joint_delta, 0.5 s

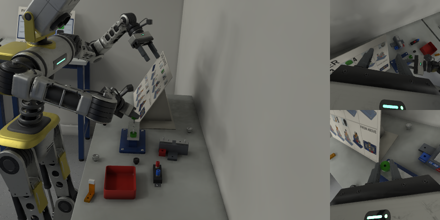R joints 79 2 -108 106 23 -51 -105, 360 193 105, 42 65 -63, 84 -54 0, 26. L joints -1 66 40 126 -89 87 0, 393 354 329, 66 -34 -67, -46 -89 0, 62. Torso joints 472. Base. Camera 681 -1250 821, -12 90 -42, 98 17 8

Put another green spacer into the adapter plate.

R484499491488481508504474 B500500500
